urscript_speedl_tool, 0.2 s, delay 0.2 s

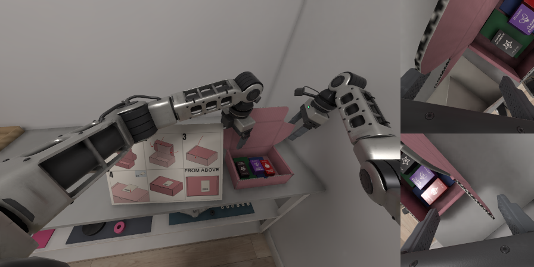R 376 358 418, -29 95 12, 39 0 92, 84. L 118 348 377, -1 98 19, 44 18 -88, 100. Base. Head 10 42. Camera 545, 0 67 74, 100 0 0

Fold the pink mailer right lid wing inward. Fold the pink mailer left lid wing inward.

speedl(in_tool([-0.003, 0.000, 0.001, 0.00, -0.04, 0.00]), a=5) # right
rq_move(245) # right
speedl(in_tool([0.003, -0.003, 0.001, 0.00, 0.00, 0.00]), a=5) # left
rq_move(24) # left
set_base([0.000, 0.000, 0.00])
set_head([0.00, 0.00])
